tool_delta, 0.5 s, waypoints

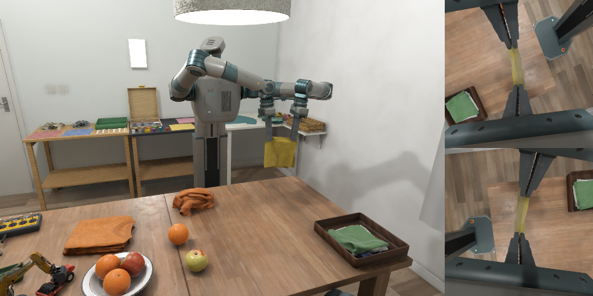R 240 390 1330, 12 99 1, 6 0 -100, 4. L 362 391 1337, -11 99 -1, -6 0 100, 3. Base. Camera 712, 0 32 95, 100 0 0

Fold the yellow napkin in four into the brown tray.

R493500550500500500502 L495500550500500500503 B500500500
